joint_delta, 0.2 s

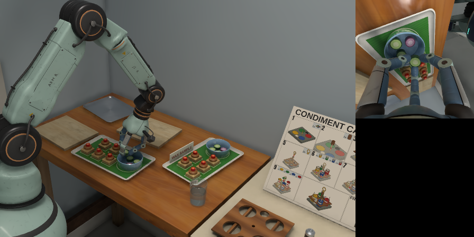R joints 15 25 112 17 53 -163, 351 -48 865, -26 27 -93, -66 66 37, 22, tips 0 -18 146, 17 10 146, -17 9 146. Torso joints 236. Base. Camera -535 -900 1663, 72 51 -48, 59 -81 3

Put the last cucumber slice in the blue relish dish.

R498502496496504506485t500508496i489494494m509495495
